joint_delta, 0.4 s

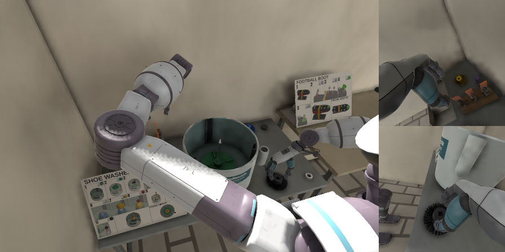R joints 99 61 -103 117 101 -39 -26, 497 -133 60, -28 9 -96, 30 95 0, 57, tips 22 20 153, 34 98 155, 9 98 155. L joints 141 49 -113 90 75 -108 123, 778 428 406, -1 1 -100, -2 -100 -1, 62, tips 22 -16 154, 34 -99 155, 9 -99 155. Torso joints 444. Base. Camera -14 474 1021, 72 -18 -67, -27 -96 -3

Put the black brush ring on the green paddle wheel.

R483493499487494510491501t499499500i500500500m500500500 L500499500499500500500499t500499500i500500500m500500500 B500500500
